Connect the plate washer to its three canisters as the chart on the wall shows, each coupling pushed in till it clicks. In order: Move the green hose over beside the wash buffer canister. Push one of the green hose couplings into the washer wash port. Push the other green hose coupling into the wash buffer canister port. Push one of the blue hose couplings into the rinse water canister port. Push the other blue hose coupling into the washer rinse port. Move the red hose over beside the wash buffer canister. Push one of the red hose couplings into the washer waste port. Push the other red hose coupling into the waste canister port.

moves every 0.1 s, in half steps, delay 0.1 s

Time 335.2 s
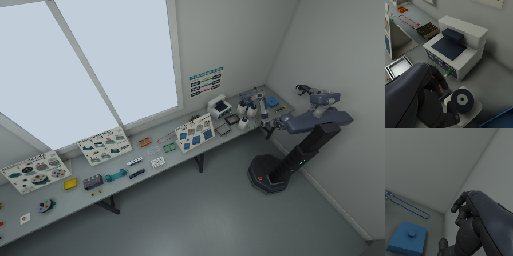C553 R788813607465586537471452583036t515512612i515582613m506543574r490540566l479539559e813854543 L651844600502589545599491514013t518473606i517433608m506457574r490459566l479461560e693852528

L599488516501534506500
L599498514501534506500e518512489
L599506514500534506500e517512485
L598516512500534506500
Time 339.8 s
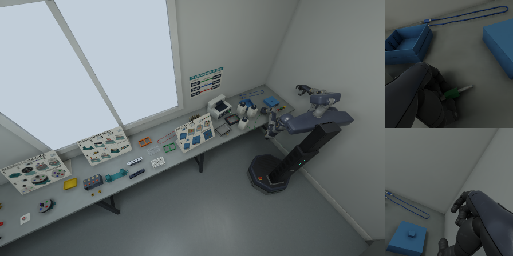C553 R788813607464586537471452583036t515512612i515582613m506543574r490540566l479539559e813854543 L724897606528593524564500423006t518469606i518440608m506457574r490459566l479461560e702868500

Lt502485492i503514491
Lt502484492i503515491m500500497r500500497l501500497
L500498498t502483491i503515492m500500497r500500497
L498478500t501483492i503515493m500500497l501499498
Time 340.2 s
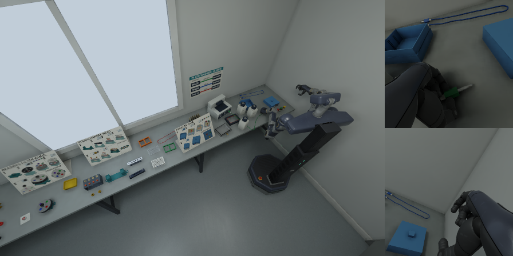C553 R788813607464586537471452583036t515512612i515582613m506543574r490540566l479539559e813854543 L724897606528593524564500423003t518467605i519442606m506457571r490460563l479461557e702868500

L496454501501504504500t501485493i503514494m500500497r500500497l500499498
L492436502505512513500t501489495i502510496m500500497l500500498
L490430501508520523500t500493496i501507497m500500497r500499497l500500498
L487426499507522527500m500500497r500499497l500499498
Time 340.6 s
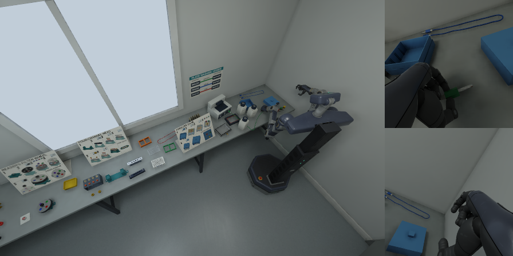C553 R788813608464586537471452583036t515512612i515582613m506543574r490540566l479539559e813854543 L723889607525594524561504421003t518467607i518442607m507457567r490460560l479460554e702867501

L486426495507524527500m500500497l500499498
L483428492507524527500m500499498r500499498l500499498
L481430490507524527500
L480432487508524525500
